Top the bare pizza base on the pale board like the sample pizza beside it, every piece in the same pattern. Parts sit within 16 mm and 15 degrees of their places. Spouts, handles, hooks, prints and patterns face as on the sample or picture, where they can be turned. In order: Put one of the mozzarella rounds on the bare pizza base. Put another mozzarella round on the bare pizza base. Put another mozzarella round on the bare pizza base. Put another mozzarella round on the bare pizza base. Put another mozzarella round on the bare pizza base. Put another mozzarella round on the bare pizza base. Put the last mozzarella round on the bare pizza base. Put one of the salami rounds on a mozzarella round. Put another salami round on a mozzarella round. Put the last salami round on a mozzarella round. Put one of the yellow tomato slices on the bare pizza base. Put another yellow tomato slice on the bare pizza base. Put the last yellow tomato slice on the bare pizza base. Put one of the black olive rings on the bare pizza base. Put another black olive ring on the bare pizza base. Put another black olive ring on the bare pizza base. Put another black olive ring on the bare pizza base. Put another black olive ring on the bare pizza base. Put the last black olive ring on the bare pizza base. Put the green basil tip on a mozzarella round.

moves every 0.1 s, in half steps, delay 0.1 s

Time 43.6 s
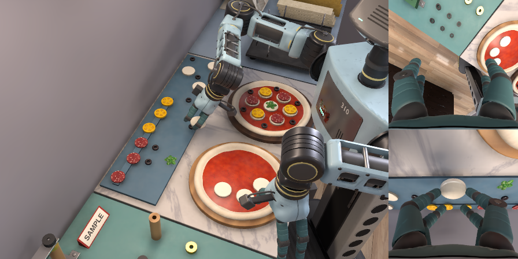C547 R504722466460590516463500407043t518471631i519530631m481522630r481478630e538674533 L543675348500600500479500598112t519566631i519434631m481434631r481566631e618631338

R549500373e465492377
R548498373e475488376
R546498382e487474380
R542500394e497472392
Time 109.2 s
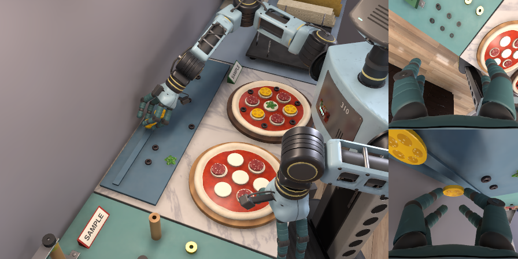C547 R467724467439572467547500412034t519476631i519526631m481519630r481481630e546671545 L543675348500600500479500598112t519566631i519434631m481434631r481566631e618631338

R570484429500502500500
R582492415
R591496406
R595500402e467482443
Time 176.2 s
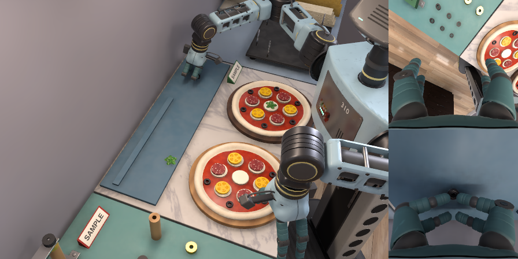C547 R502737538484599506463500407008t519488609i519513610m481511608r481489608e581681568 L543675348500600500479500598112t519566631i519434631m481434631r481566631e618631338

R502470499
R502484499
R502494499500502500500
hold
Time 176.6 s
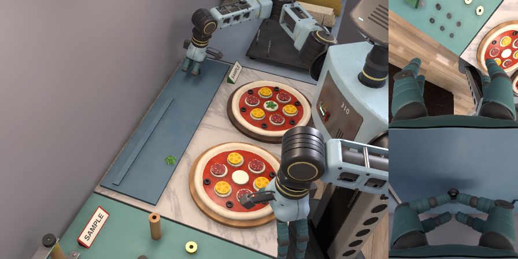C547 R503732538484599506463500407008t519488609i519513610m481511608r481489608e581681568 L543675348500600500479500598112t519566631i519434631m481434631r481566631e618631338

hold
hold
R505488484500502500500
R508478466500506500500
R513470437500508500500
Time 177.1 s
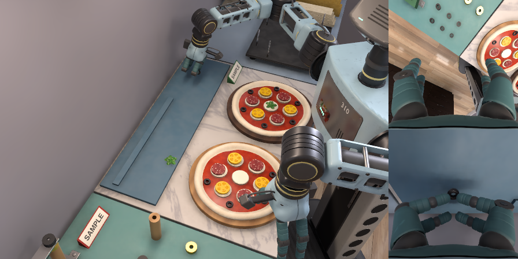C547 R503732538484599506462500407008t519488609i519513610m481511608r481489608e580681568 L543675348500600500479500598112t519566631i519434631m481434631r481566631e618631338

R516472413500512500500
R520478386500512500500
R524486371500512500500
R527492361500512500500e425472463
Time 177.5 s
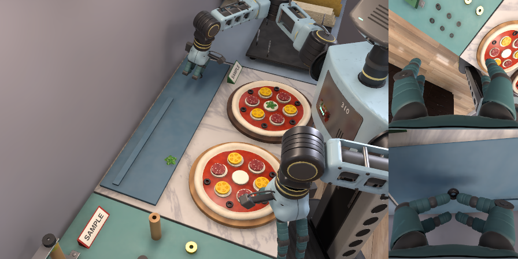C547 R505728526484598507457500410008t519488609i519513610m481511608r481489608e575679566 L543675348500600500479500598112t519566631i519434631m481434631r481566631e618631338

R526496359500512500500e419466457
R526496359498514501500e413464444
R528498359498514501500e408464431
R528498357498514501500e407466419
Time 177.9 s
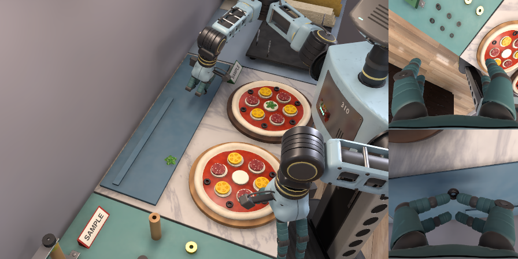C547 R508727503485598509451500413008t519488609i519513610m481511608r481489608e562674559 L543675348500600500479500598112t519566631i519434631m481434631r481566631e618631338

R528500357498512501500e410466409
R528500357497512499500
R528500357497512499500
R528498357497512499500
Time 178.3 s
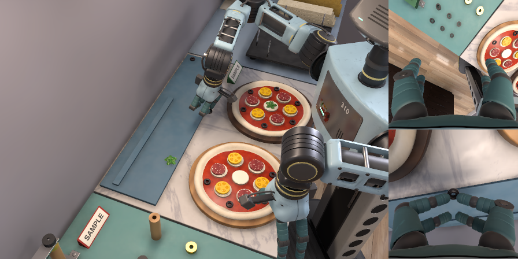C547 R512727480485598510444500417008t519488609i519513610m481511608r481489608e547669546 L543675348500600500479500598112t519566631i519434631m481434631r481566631e618631338

R526500357498514501500
R524504366498514501500
R523510381498512501500e461494386
R520516405496510501500e474498407
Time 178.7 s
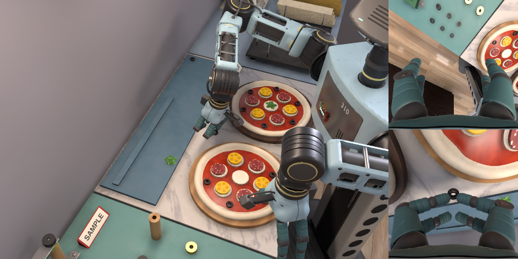C547 R516727457486598512438501421008t519488609i519513610m481511608r481489608e536666526 L543675348500600500479500598112t519566631i519434631m481434631r481566631e618631338

R515522428496510501500
R509530455
R505534475
R501532491
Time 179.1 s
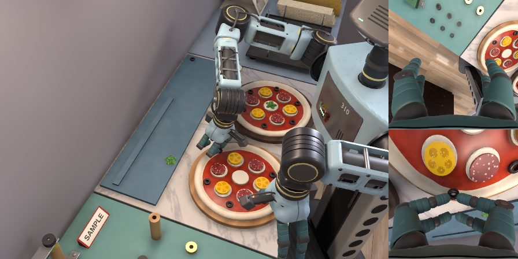C547 R519730443487598512434500425008t519488609i519513610m481511608r481489608e532666512 L543675347500600500479500598112t519566631i519434631m481434631r481566631e618631338

R501524497i500497498
hold
R501506502
hold
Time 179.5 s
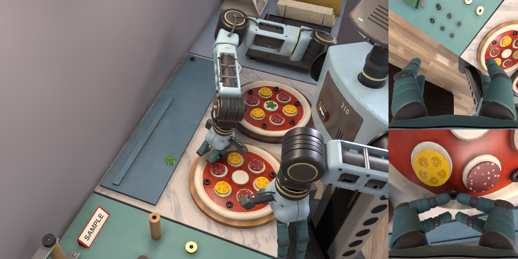C547 R519735442487598511433500425008t519488609i519513609m481511608r481489608e532669511 L543675348500600500479500598112t519566631i519434631m481434631r481566631e618631338

hold
hold
R503498501
hold
hold
R501498504
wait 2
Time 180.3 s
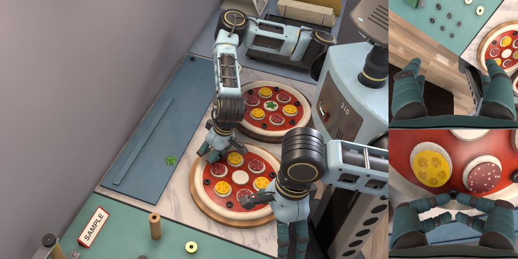C547 R519735442487599511433500425008t519488609i519512609m481511608r481489608e532669511 L543675348500600500479500598112t519566631i519434631m481434631r481566631e618631338

hold
R503492501
R503486501t500501500i500499500
R503476503t500499500i500501500m500501500r500499500
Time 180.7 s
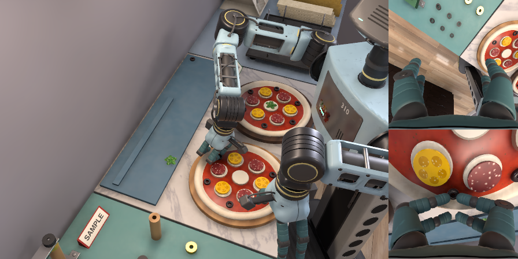C547 R519734442487599511433500425008t519488609i519512609m481511608r481489608e532669511 L543675348500600500479500598112t519566631i519434631m481434631r481566631e618631338

R501468508t500496500i500504500m500504500r500496500
R498466521500498500500t500494500i500506500m500506500r500494500
R494468542501494502500t500494500i500506500m500506501r500493501
R489474571503492501500m500505501
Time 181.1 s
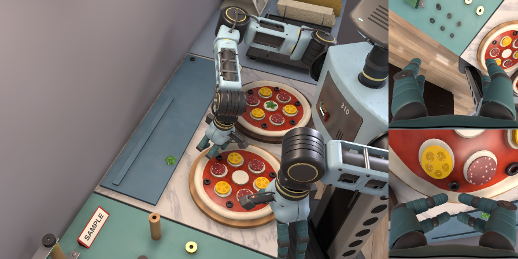C547 R518730443487599511434499425016t519484609i519516610m481515608r481486608e532667513 L543675347500600500479500598112t519566631i519434631m481434631r481566631e618631338

R483480598503490501500e527492590
R480486622503490501500r500498500e539496607
R480494635503490501500
R478498641503490501500
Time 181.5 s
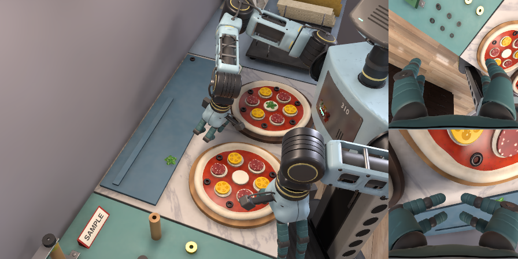C547 R515727459485598511438499421022t519481609i519519610m481518609r481482609e536666526 L543675348500600500479500598112t519566631i519434631m481434631r481566631e618631338

R479500643503490501500
R477500644503490501500
R477500644503490503500
R478500646503490503500
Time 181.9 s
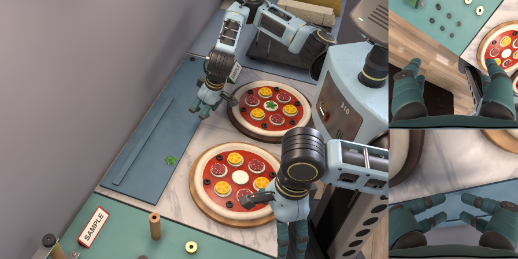C547 R512726482483598510443499418022t519481609i519519610m481519609r481481609e547669545 L543675348500600500479500598112t519566631i519434631m481434631r481566631e618631338

R478500646503490503500
R479500645503490503500
R479500643503490503500
R477498644505492503500
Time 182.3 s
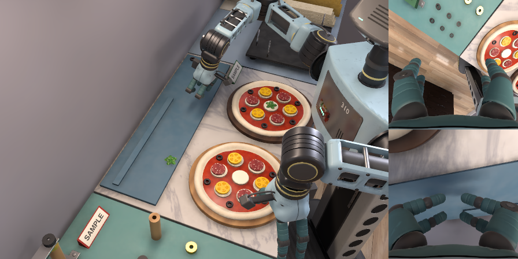C547 R508727505481598510448498415022t519481609i519519610m481519609r481481609e563675560 L543675348500600500479500598112t519566631i519434631m481434631r481566631e618631338

R477498644505492503500
R477500644505490503500
R477500644503490501500
R477500644503490503500
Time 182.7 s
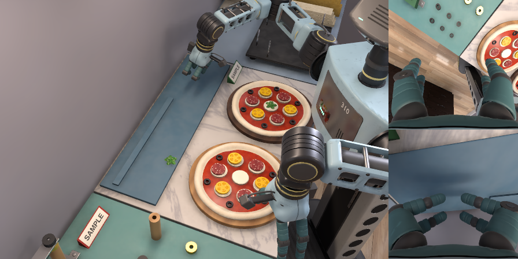C547 R504726528479597510453499412022t519481609i519519610m481519609r481481609e576679566 L543675348500600500479500598112t519566631i519434631m481434631r481566631e618631338

R479502643503490503500e544518511
R479516637503490503500e536518507 Le497502503
R482532626503490503500
R484540606503490503500
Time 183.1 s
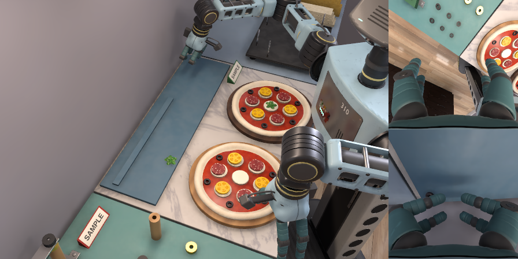C547 R500728551478597509458499409022t519481609i519519610m481519609r481481609e585682569 L543675348500600500479500598112t519566631i519434631m481434631r481566631e618632338

R487540584503492503500
R492534559503494503500
R495526537
R498516520503498501500
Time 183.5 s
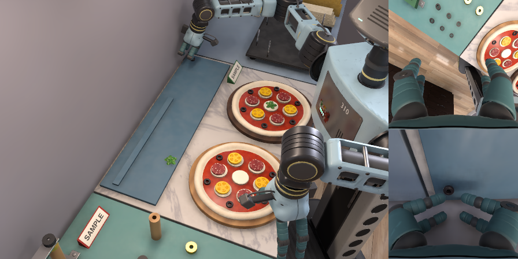C547 R498734564476597508462499407022t519481609i519519610m481519609r481481609e587683569 L543675348500600500479500598112t519566631i519434631m481434631r481566631e618632338

hold
hold
hold
hold
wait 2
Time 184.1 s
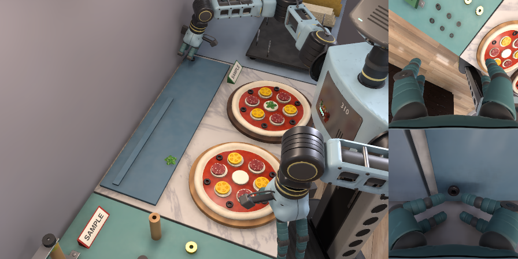C547 R498736566476597509463500407022t519481609i519519610m481519609r481481609e587683569 L543675348500600500479500598112t519566631i519434631m481434631r481566631e618632338

R501498497
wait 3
R502506499
R500514500
R500514500
hold
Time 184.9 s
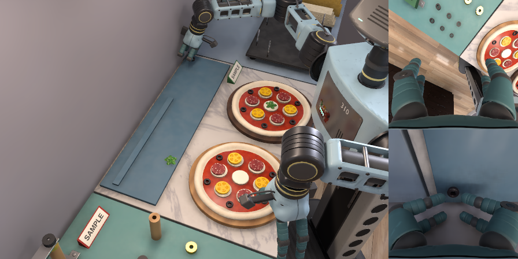C547 R498737566476597509463500407022t519481609i519519610m481519609r481481609e587683569 L543675348500600500479500598112t519566631i519434631m481434631r481566631e618632338

hold
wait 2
Rt500505500i500494500m500495500r500505500
hold
Rt500505500m500495500r500505500
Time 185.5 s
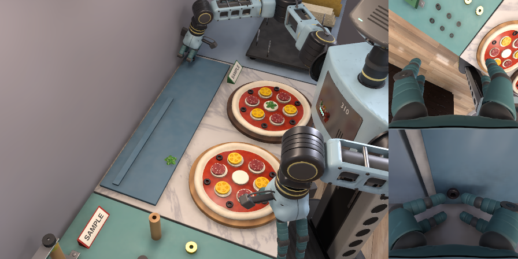C547 R497738566476597509463500407020t519482609i519519610m481518609r481482609e587683569 L543675348500600500479500598112t519566631i519434631m481434631r481566631e618632338

Rt500505500i500494500m500495500r500505500
Rt500501499i500499499m500499500r500501500
Rt500502499i500497498m500498499r500502499
Ri500497498
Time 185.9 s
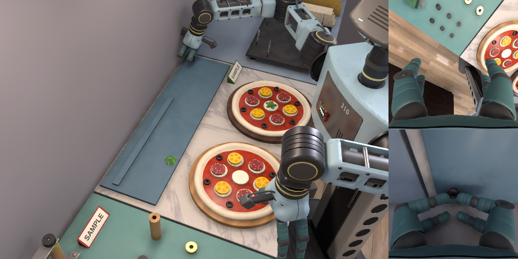C547 R498738566476597509463500407010t519487610i519513610m481512609r481487609e587683569 L543675348500600500479500598112t519566631i519434631m481434631r481566631e618632338

Rm500498499
hold
R502500499r500501500
R502498499
R502492499
R502480499
R502462499
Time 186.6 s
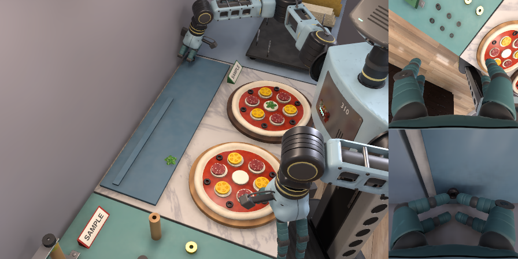C547 R497738566476597509463500407009t519487609i519513609m481511608r481489608e587683569 L543675348500600500479500598112t519566631i519434631m481434631r481566631e618632338

R502458499
hold
hold
hold
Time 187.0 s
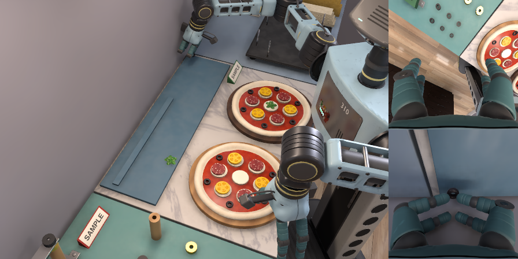C547 R497732566476597509463499407009t519487609i519513609m481511608r481489608e587683569 L543675348500600500479500598112t519566631i519434631m481434631r481566631e618632338

R502498499
hold
R503496495500498500500
R502486480501492502500
R502476461501482502500
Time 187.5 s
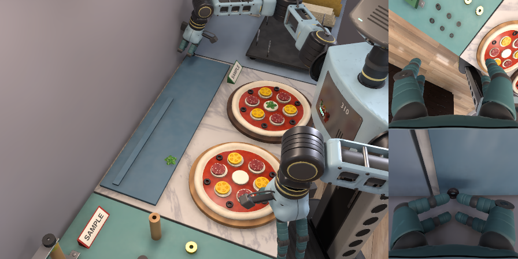C547 R497732566476597509463500407009t519487609i519513609m481511608r481489608e587683569 L543675348500600500479500598112t519566631i519434631m481434631r481566631e618632338

R501470432499472504500
R503472405497466505500
R505478379497462505500
R508484363497460505500
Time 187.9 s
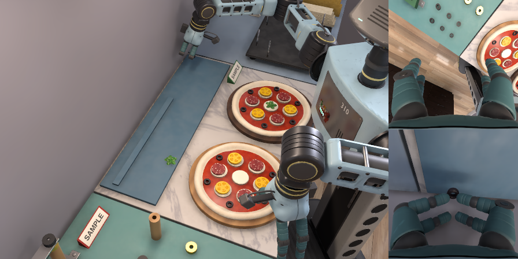C547 R497728555473596505477499403009t519487609i519513609m481511608r481489608e587683569 L543675348500600500479500598112t519566631i519434631m481434631r481566631e618632338

R512490353497460505500
R517494350497460505500
R521496348497460505500
R525498349497460505500
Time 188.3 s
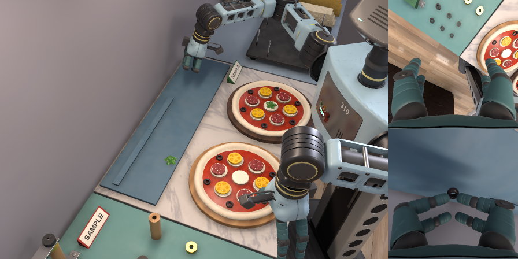C547 R499726531470595498499498400009t519487609i519513609m481511608r481489608e583681568 L543675348500600500479500598112t519566631i519434631m481434631r481566631e618632338

R532498351497460505500
R536498352495460504500e450482482
R544498356495460504500e447476479 Le499494498
R550498356495458504500e443474474
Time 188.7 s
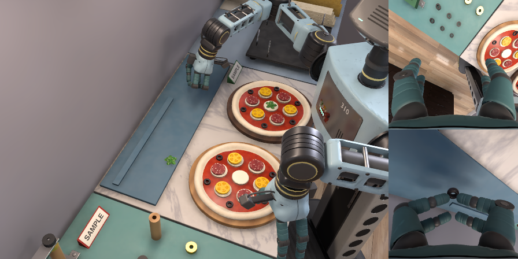C547 R503726507468594491522498402009t519487609i519513609m481511608r481489608e576680566 L543675348500600500479500598112t519566631i519434631m481434631r481566631e618631338

R558498360497458505500e440474471
R563498362497460505500e436474466
R570498366497460505500e435470460
R575498367496460506500
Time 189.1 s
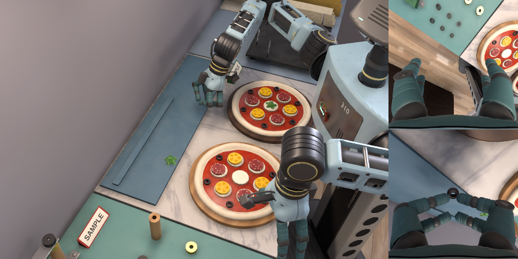C547 R512726484469593483543498410009t519487609i519513609m481511608r481489608e566675562 L543675348500600500479500598112t519566631i519434631m481434631r481566631e618631338

R580498371497460505500
R586498374497458505500
R589498377497458503500
R591500378495458504500
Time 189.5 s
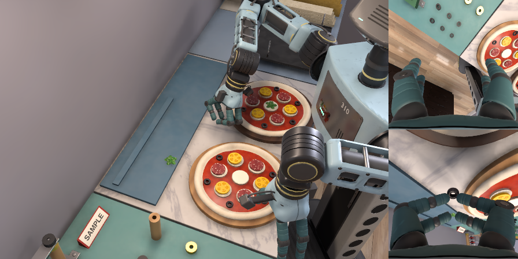C547 R524725463470592475562499422009t519487609i519513609m481511608r481489608e554670553 L543675348500600500479500598112t519566631i519434631m481434631r481566631e618631338

R588502388495460504500e433474410
R581506400496460506500e442478411
R569514421497464503500e455486426
R553522441497468503500
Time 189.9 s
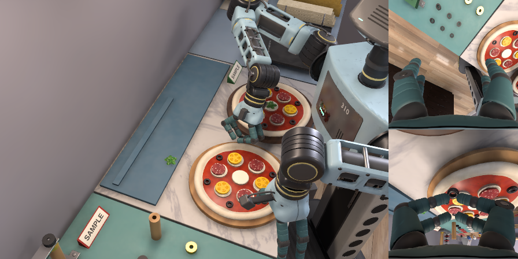C547 R538726444474591468578500437009t519487609i519513609m481511608r481489608e543666539 L543675348500600500479500598112t519566631i519434631m481434631r481566631e618631338

R534530462498478501500
R520534479498488501500
R510530491
R506524498
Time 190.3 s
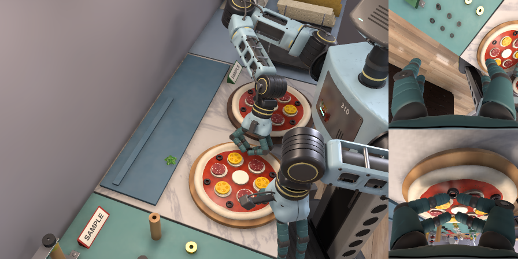C547 R543731438478591464585500447009t519487609i519513609m481511608r481489608e538666531 L543675348500600500479500598112t519566631i519434631m481434631r481566631e618631338

R503514501
hold
hold
hold
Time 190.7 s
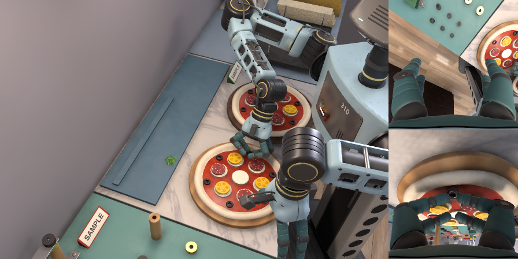C547 R544733438478591464585500447009t519487609i519513609m481511608r481489608e537668530 L543675348500600500479500598112t519566631i519434631m481434631r481566631e618631338

hold
hold
R501500502
R501500504
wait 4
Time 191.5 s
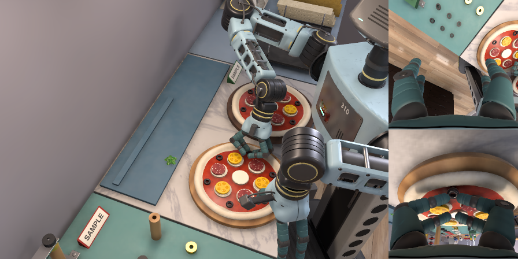C547 R544733438478591464585500447009t519487609i519513609m481511608r481489608e537668530 L543675348500600500479500598112t519566631i519434631m481434631r481566631e618631338

R501492502i500499500
R501486502t500501500i500500501
R501476502t500498500i500502500m500502500r500498500
R500470500500502500500t500495500i500504499m500505500r500495500
R492468501500512500500t500492500i500507499m500509500r500492500
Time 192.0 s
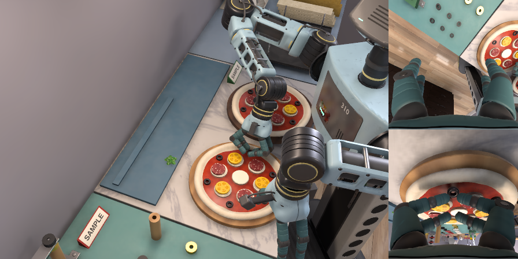C547 R544731438478591464585500447011t519487609i519514610m481511608r481488608e538668531 L543675348500600500479500598112t519566631i519434631m481434631r481566631e618631338

R484472501500524500500m500508501r500493501
R470482503499536498500
R459490503499544498500
R449496504499548498500r500498500
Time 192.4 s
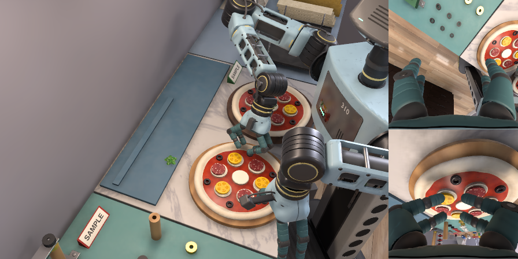C547 R540727438474591467577499436024t519480609i519520609m481519609r481481609e538665530 L543675348500600500479500598112t519566631i519434631m481434631r481566631e618631338

R444500503499550498500e493492477
R444500503499550498500r500499500
R442500504499550498500
R443498506499550498500
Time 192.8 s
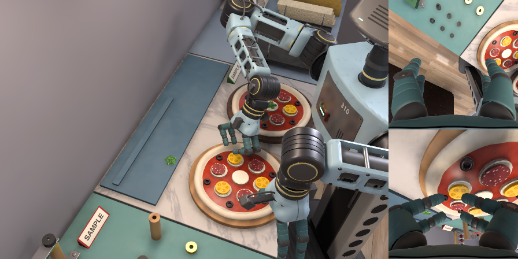C547 R531727439467591475556498417024t519479609i519520609m481520609r481480609e537664527 L543675348500600500479500598112t519566631i519434631m481434631r481566631e618631338

R443500506499550498500
R445498505499550498500
R445500505499550498500
R447498504499550498500
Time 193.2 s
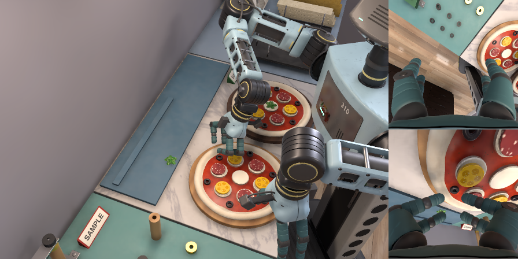C547 R521727440463592485531497405024t519479609i519520609m481520609r481480609e535664523 L543675348500600500479500598112t519566631i519434631m481434631r481566631e618631338

R447500506502550499500
R447498506502548499500e493494471
R447500506500548500500e493494466
R447498506499548498500
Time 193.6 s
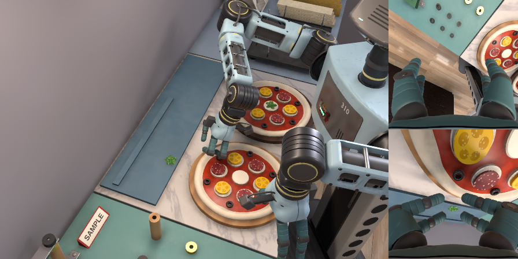C547 R512727441462592496503498400024t519479609i519520609m481520609r481480609e534665519 L543675348500600500479500598112t519566631i519434631m481434631r481566631e618631338

R447500506499550498500
R447498506499550498500
R449500506499550498500
R449498506500550500500
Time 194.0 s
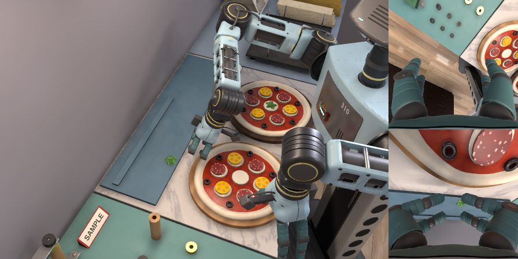C547 R503727442464593507475498403024t519479609i519520609m481520609r481480609e533664514 L543675348500600500479500598112t519566631i519434631m481434631r481566631e618631338

R451498505500548500500
R451498505500548500500
R453500505499548498500
R453500505499550498500
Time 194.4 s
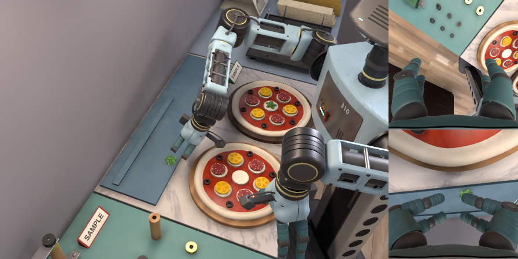C547 R495727442468593517450498414024t519479609i519520609m481520609r481480609e532666508 L543675348500600500479500598112t519566631i519434631m481434631r481566631e619631338

R453500505499550498500
R455508504500550500500e499510452
R459516505500548500500
R468524504500548500500
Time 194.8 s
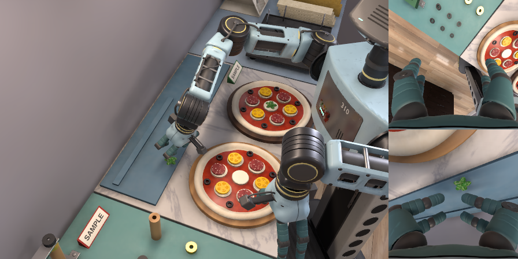C547 R487728443476594525427499431024t519479609i519520609m481520609r481480609e531668501 L543675348500600500479500598112t519566631i519434631m481434631r481566631e619631338

R476530504500544500500
R487530504500534500500
R490524503500520500500
R497516503498510501500
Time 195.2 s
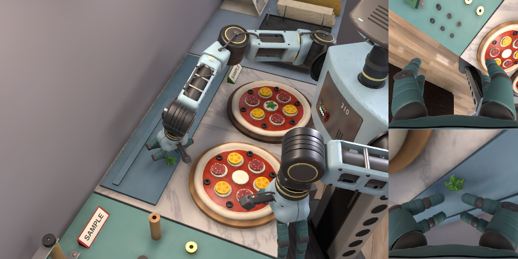C547 R483733443483594530413500450024t519479609i519520609m481520609r481480609e531671493 L543675347500600500479500598112t519566631i519434631m481434631r481566631e619631338

hold
hold
hold
hold
R499508503t500493503i500507503m500508503r500493503
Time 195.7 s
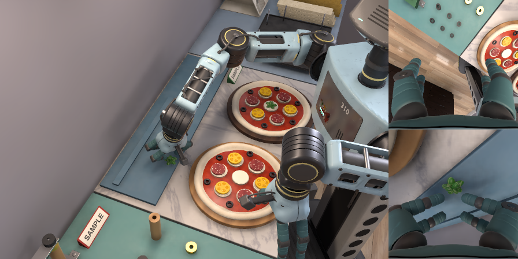C547 R483734444484594530412500453024t519479609i519520609m481520609r481480609e531672493 L543675348500600500479500598112t519566631i519434631m481434631r481566631e619631338

R499518503
R499522503t500494502
R501520504m500503501
R501512504500500500500
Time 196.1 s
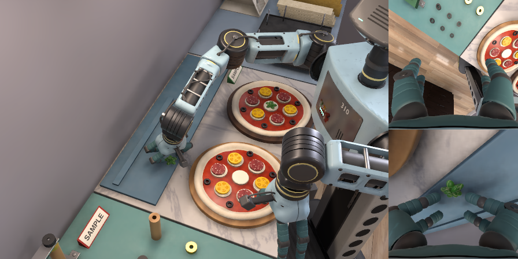C547 R482737444484594530412500453037t519473612i519526612m481527612r481474612e531674492 L543675348500600500479500598112t519566631i519434631m481434631r481566631e619631338

Ri500501500
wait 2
Rt500503497i500497497m500497497r500503497
R501502502t500510497i500491497m500491497r500509497
Rt500510498i500490498m500490498
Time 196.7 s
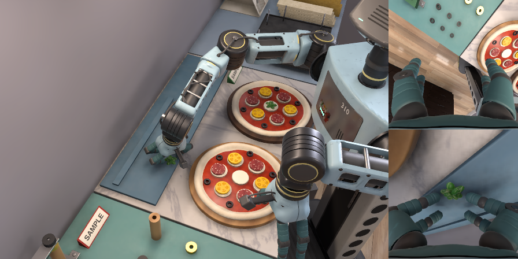C547 R482738444484594530412500453037t519473611i519527611m481527611r481473611e531674492 L543675348500600500479500598112t519566631i519434631m481434631r481566631e619631338

Rt500508499i500490499m500490499r500509499
Rt500503500i500497500m500495500
Rt500501499i500499499r500503500
R501494504t500502498i500496497m500499498r500501498
